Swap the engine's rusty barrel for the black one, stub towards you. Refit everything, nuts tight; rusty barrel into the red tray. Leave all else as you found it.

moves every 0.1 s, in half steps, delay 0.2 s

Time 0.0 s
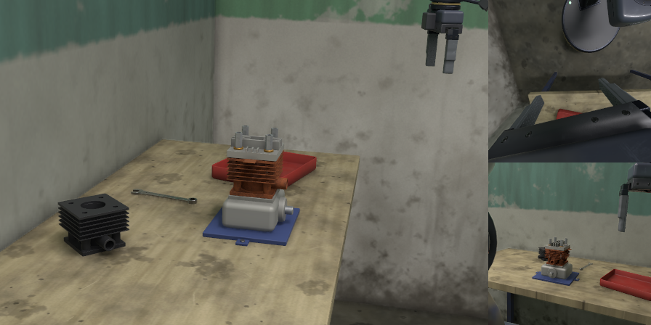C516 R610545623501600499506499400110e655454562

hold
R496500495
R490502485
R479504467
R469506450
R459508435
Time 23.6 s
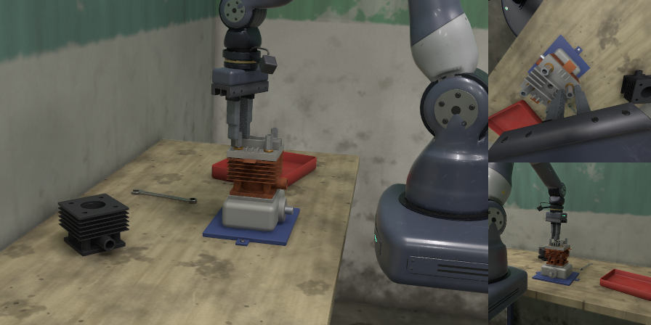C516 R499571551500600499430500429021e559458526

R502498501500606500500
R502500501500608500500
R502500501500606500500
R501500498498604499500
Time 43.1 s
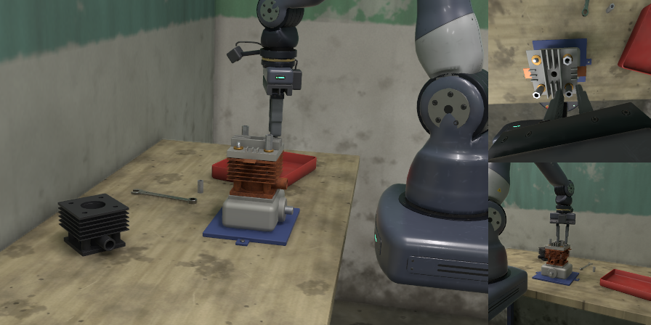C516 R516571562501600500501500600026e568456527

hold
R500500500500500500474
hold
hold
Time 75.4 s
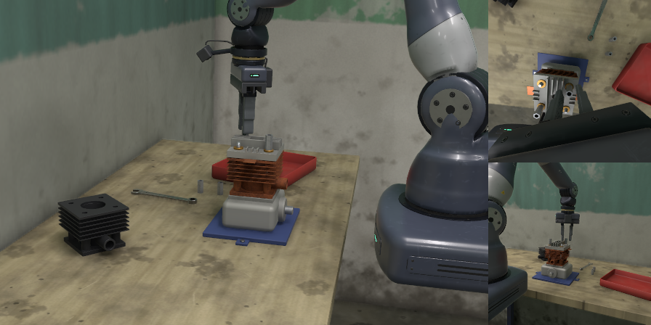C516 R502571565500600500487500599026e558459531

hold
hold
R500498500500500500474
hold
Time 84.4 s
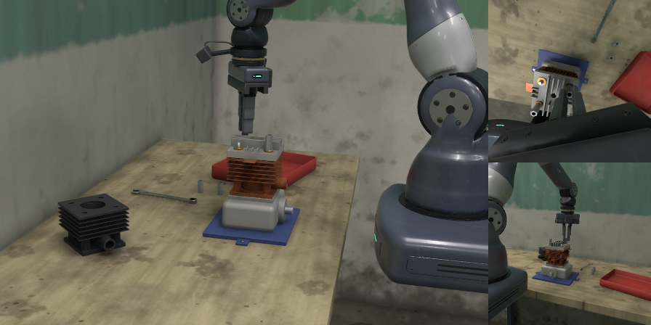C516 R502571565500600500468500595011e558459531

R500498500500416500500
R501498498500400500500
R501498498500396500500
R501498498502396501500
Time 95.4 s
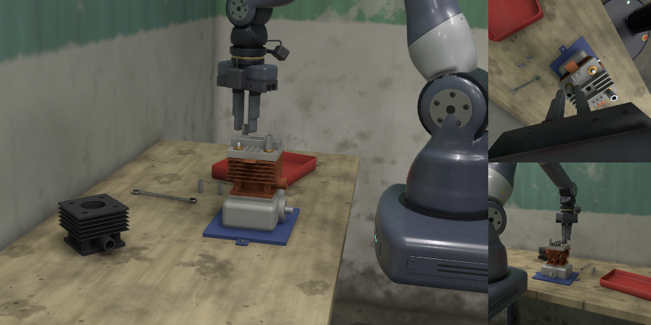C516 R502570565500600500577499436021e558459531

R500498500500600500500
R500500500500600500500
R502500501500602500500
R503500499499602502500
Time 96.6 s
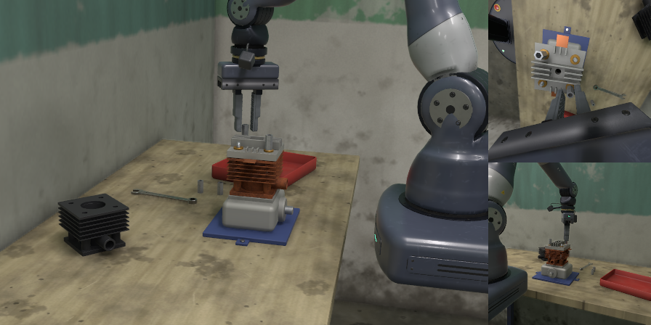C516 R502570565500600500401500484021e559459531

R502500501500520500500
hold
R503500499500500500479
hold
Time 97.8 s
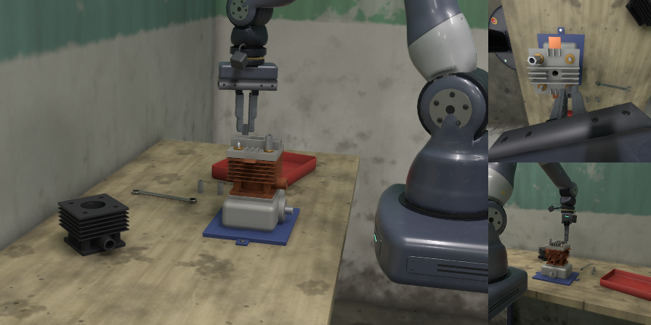C516 R502571565500600500402500480011e558459531

R502496501500400500500
R502498501501402498500
R503498499503402499500
R503498499502402501500
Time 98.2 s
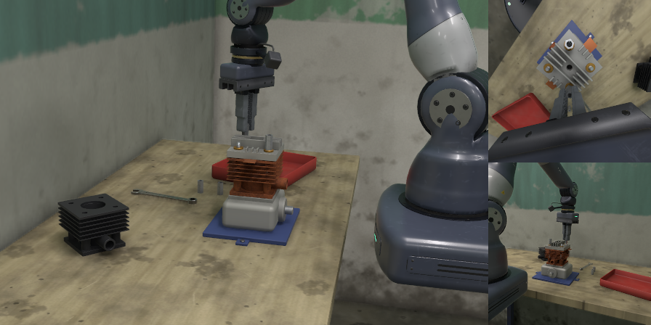C516 R502570565500600499442499418011e559459531

R503498499500402500500
R502500501501402498500
R500500500501400498500
R500498500501400498500
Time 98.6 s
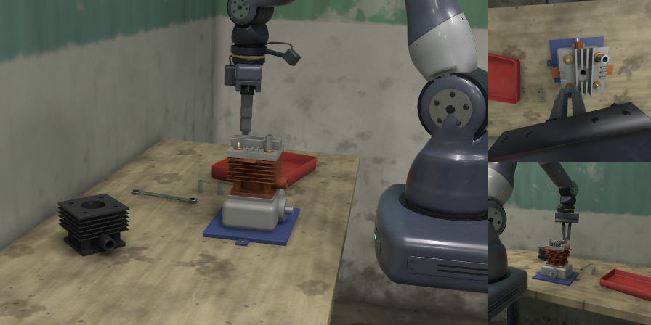C516 R502570565500600500513500401011e559459531

R500498500500402500500
R503498499500414500500
R503496499500422500500
R500496500502426501500
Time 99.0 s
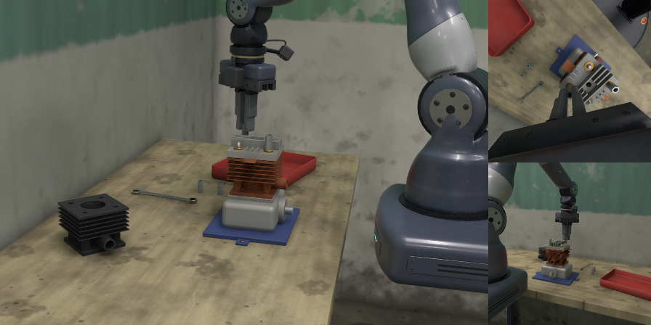C516 R502570565500600500576499435011e558459531

R500496500502428501500
R503496499500428500500
R503496499500434500500
R500498500500458500500
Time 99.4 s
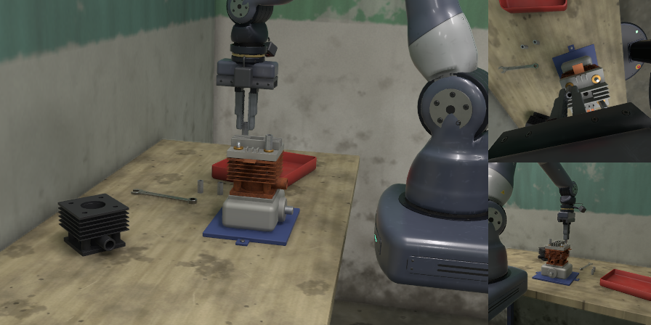C516 R502569565500600500599500485011e559459531

hold
hold
R503498499500500500500
hold
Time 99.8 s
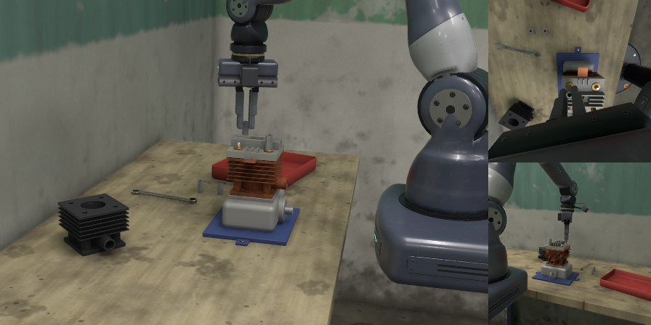C516 R502569565500600500599500510011e559459531

R500498500
R500486500
R501472503500502500500
R501462516500512500500
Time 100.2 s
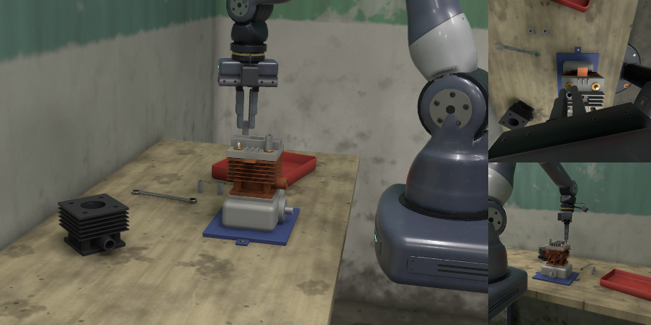C516 R502569565500600500599500511011e559459531

R502460533500524500500
R499472560500530500500
R499488582500532500500
R498500584500534500500
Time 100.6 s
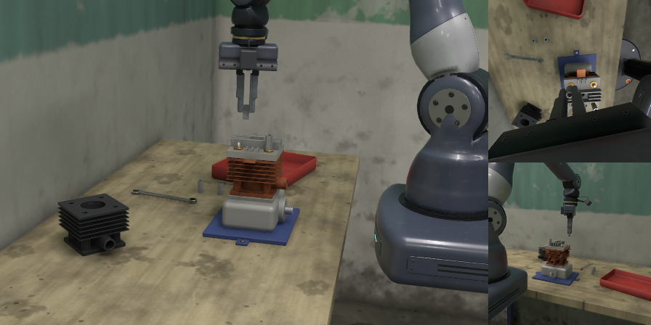C516 R502561570500600500600500499011e562458530

R500506570500534500500
R501514559500534500500
R501522552502534501500
R500534546502534501500
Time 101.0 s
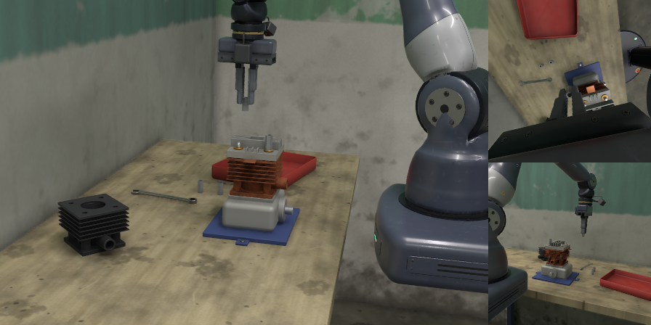C516 R502561587500600499596500473011e558461538

R499544540500534500500
R498556538500536500500
R500566532500536500500
R501578527502536501500
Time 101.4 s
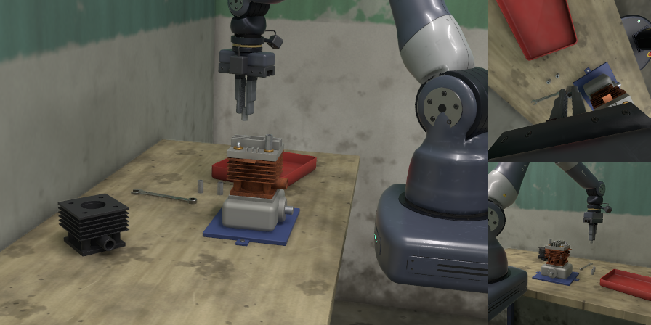C516 R501571598500600499584500446011e552468548

R501586523502536501500
R501592516500534500500
R499596512500532500500
R500588507500526500500
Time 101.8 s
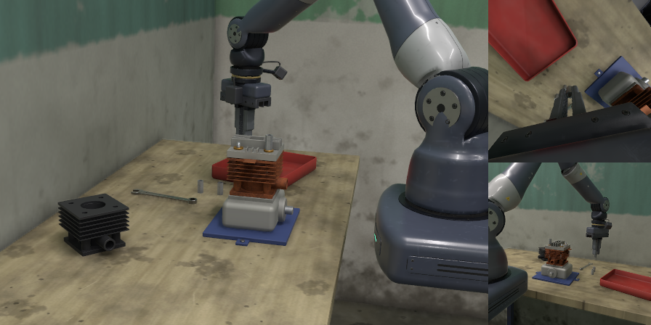C516 R501590603500600499566500425011e545476557

R502576504502520501500
R502556501502516501500
R500542500500512500500
R500528500
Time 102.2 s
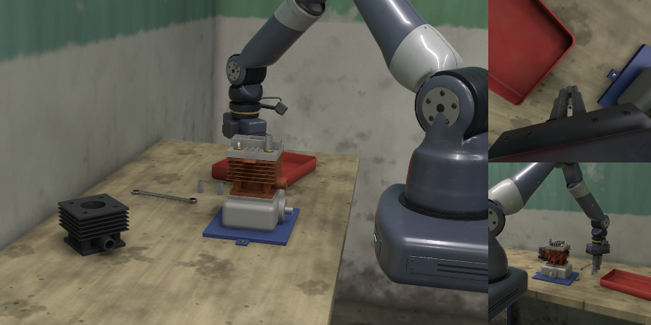C516 R501607604500600500552500415011e539485564

R501522498
hold
R503504499
R503504499500500500500
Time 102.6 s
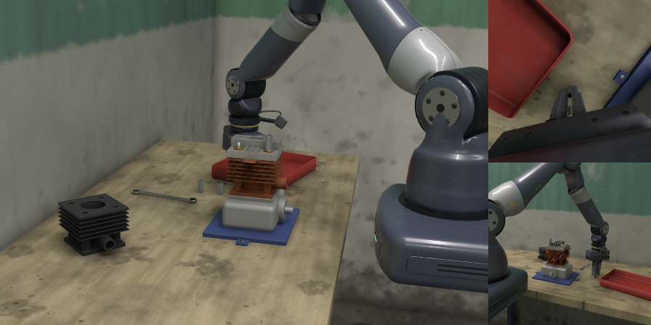C516 R501612604500600500550500414011e538488566

hold
R501504498500500500515
hold
hold
hold
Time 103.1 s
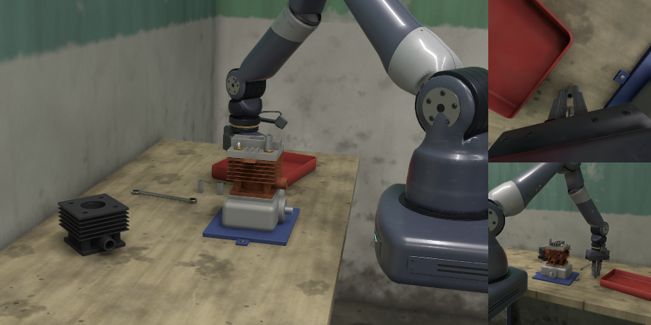C516 R501612604500600500550500414019e538488566

hold
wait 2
R501480498
R501456498500502500500
R502430497500512500500
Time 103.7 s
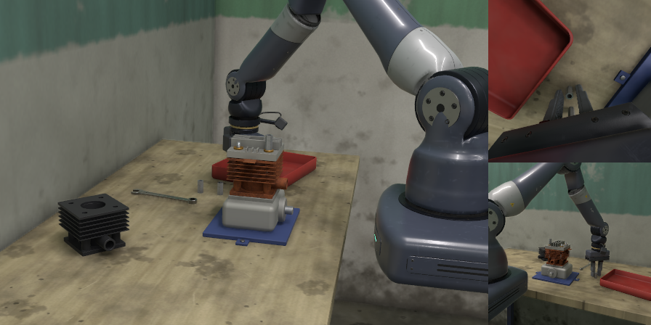C516 R501612604500600500550500414026e538487565

R503412495500524500500
R504400488500530500500
R505398482500534500500
R507404473500536500500
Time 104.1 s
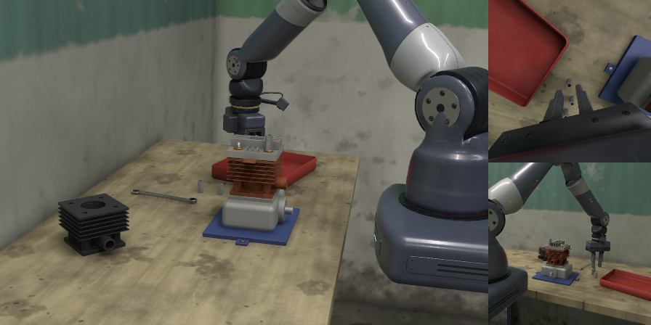C516 R501596603500600500539500408026e544477558

R510414465498536499500
R511424456498538499500
R512436448499538502500
R512446440499536502500
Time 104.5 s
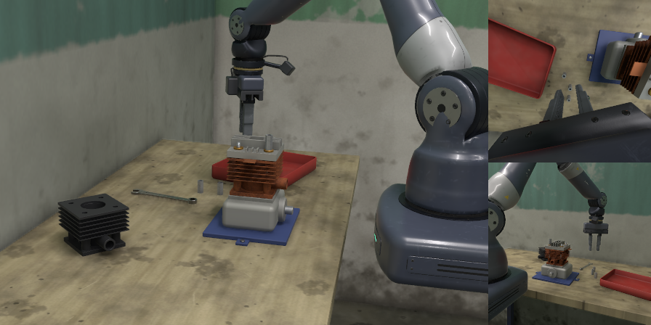C516 R502578598500600500516500401026e550469550

R515456433498536499500
R517470427498538499500
R517480419500536500500
R519488409500536500500
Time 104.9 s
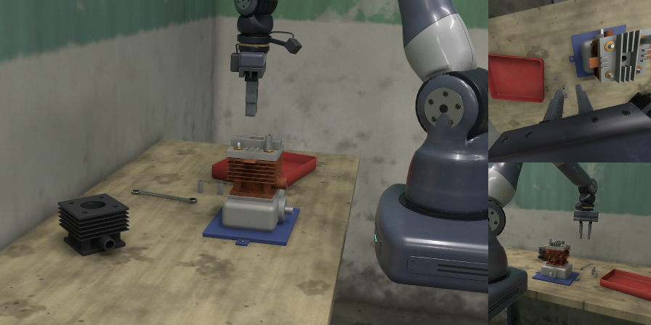C516 R505566585500600500488500401026e558461539

R522496401499536502500
R522500401497532501500
R522502406497528501500
R518510422498526499500
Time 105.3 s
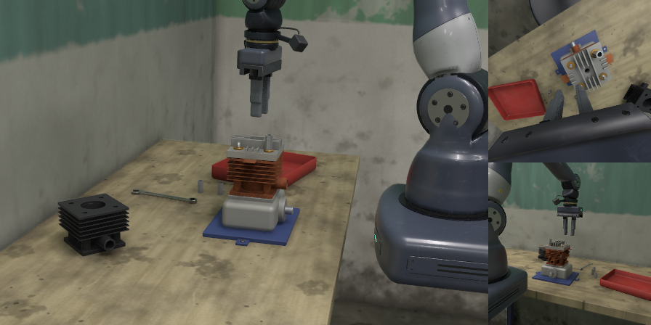C516 R509563566500600501461501408026e567456527

R512518445500524500500
R505520472499518502500
R501518491497516501500
R500514500498546499500
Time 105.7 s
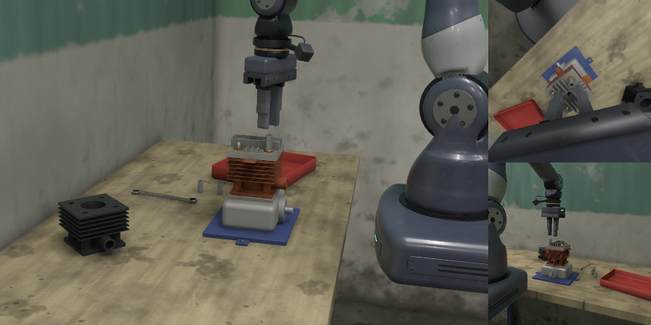C516 R513565549500600501443501418026e573454521

R502508501500582500500
R502504501499598502500
R500502500499602502500
R500502500500602500500
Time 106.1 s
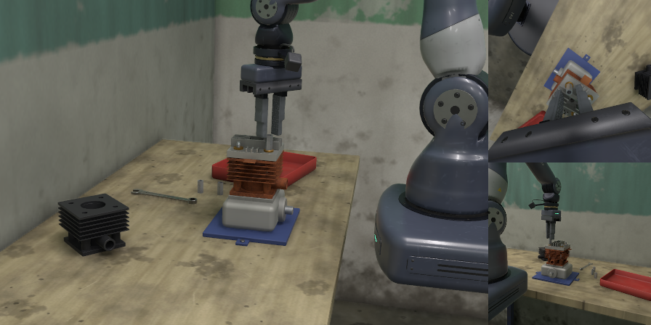C516 R513569548500600500418501443026e571455521

R500504500500602500500
R502504501499602502500
R502504501499600502500
R502504501499602502500
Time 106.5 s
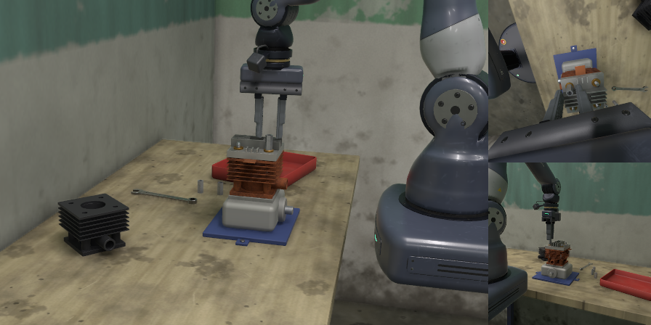C516 R513569548500600501401500516026e570455521

R500504500500604500500
R500504500498602499500
R500504500499602502500
R502502501499602502500
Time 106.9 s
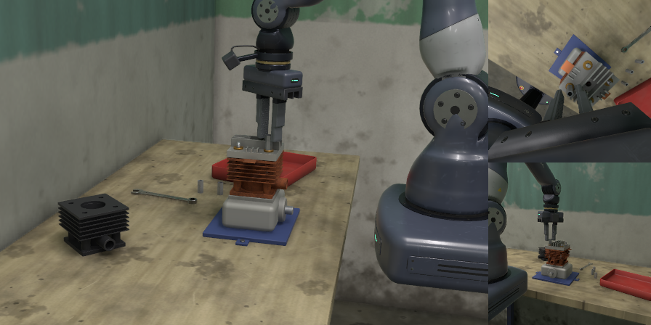C516 R513570548500600500440500580026e570455522

R502502501500596500500
R500502500500558500500
R500500500500522500500
hold
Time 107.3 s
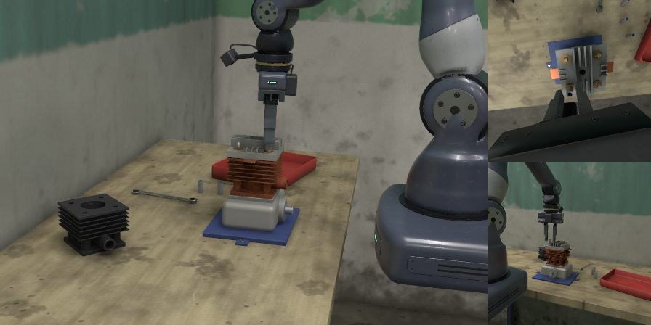C516 R513571548500600500511500599026e569455522

R500500500500498500474
R500500500
hold
hold
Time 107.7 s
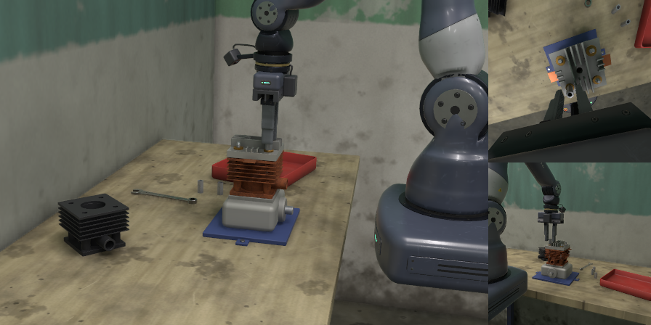C516 R513571548500600500521500598021e569455522

hold
R501500498500490500500
R501500498500482500500
R501500498500478500500
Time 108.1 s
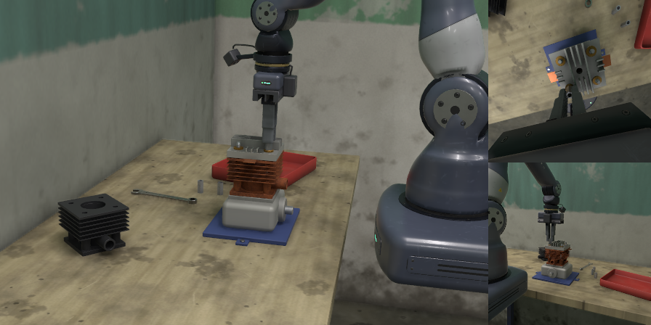C516 R513571548500600500520500598011e569455522

R501500498500476500500
R501500498500476500500
R501500498500478500500
R501500498500484500500
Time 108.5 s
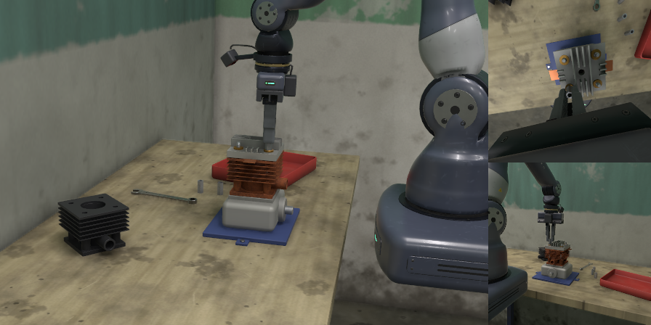C516 R513571548500600500506500600011e569455522

hold
hold
R501500498500474500500
R501500498500442500500
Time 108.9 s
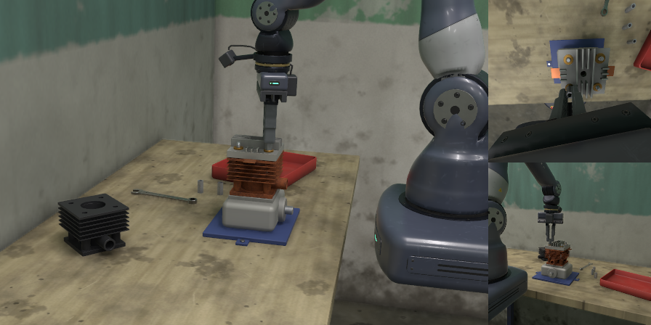C516 R513571548500600500495500600011e569455522

R501500498500416500500
R501500498500400500500
R500500500501394498500
R500500500503390499500
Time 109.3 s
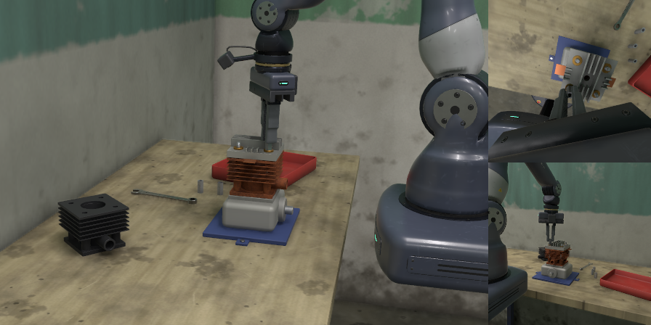C516 R513571548500600500458500591011e569455522

R500500500502390501500
R500500500502390501500
R500500500502394501500
R500500500502392501500
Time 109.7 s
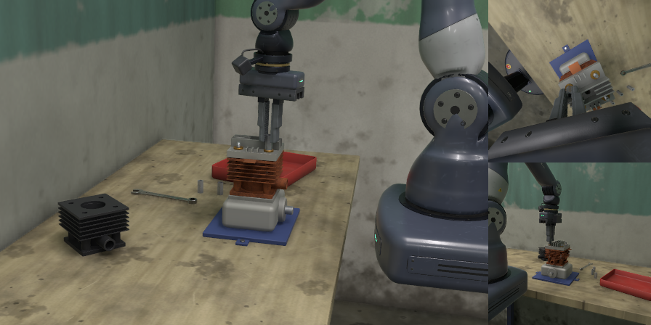C516 R513571548500600500402500522011e569455522

R500500500502392501500
R500500500502390501500
R500500500502392501500
R500500500502394501500
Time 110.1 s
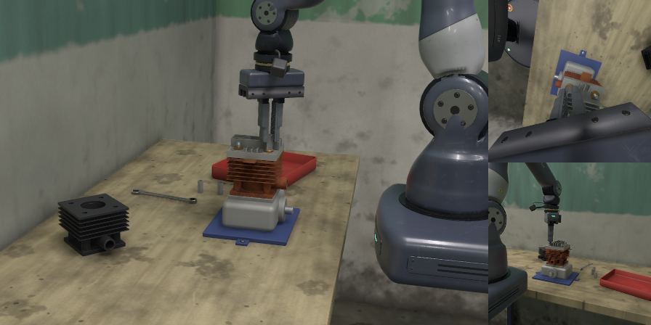C516 R513571548500600499412500453011e569455522

R500500500502392501500
R500500500502390501500
R498500499502392501500
R498500499502392501500
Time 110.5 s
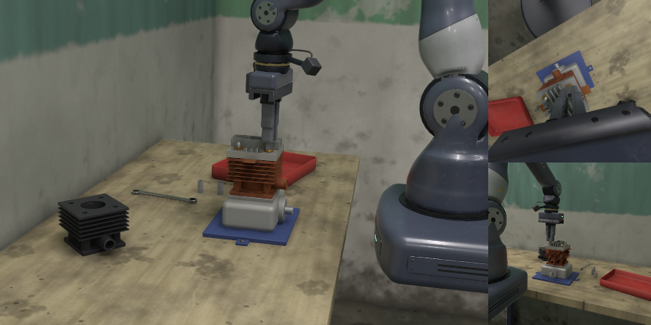C516 R513571548501600499475500403011e569455522

R498500499502392501500
R498500499502392501500
R498500499502392501500
R498500499502392501500
